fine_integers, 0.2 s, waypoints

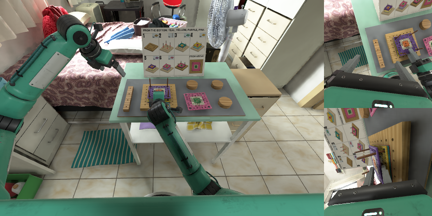R 637 8 69, 90 1 -43, -43 0 -90, 23. L 648 214 221, 39 -19 -90, -43 -90 1, 108. Base. Camera 133 0 558, 65 -1 -76, -2 -100 0
63663,759,6896,-15340,15247,-9587,2276,64786,21442,22137,28941,-6518,6565,10759,0,0,0

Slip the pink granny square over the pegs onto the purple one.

63437,762,6914,-16202,16134,-8734,2275,64769,21352,22165,28956,-6527,6561,10759,-21,-12,5
